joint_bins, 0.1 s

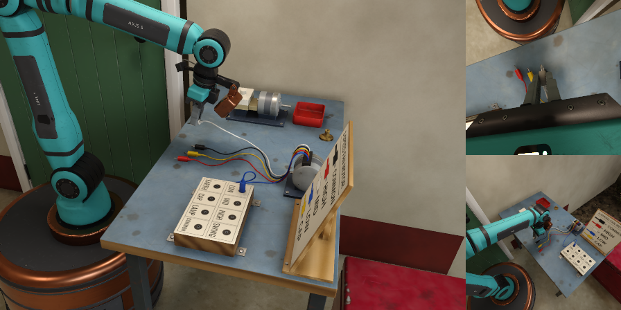R joints -8 -12 118 2 87 9, 468 63 99, -24 1 -97, 3 100 0, 13. Camera 870 -898 650, -24 80 -54, 95 30 2

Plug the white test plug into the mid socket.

133 126 127 126 118 126 0
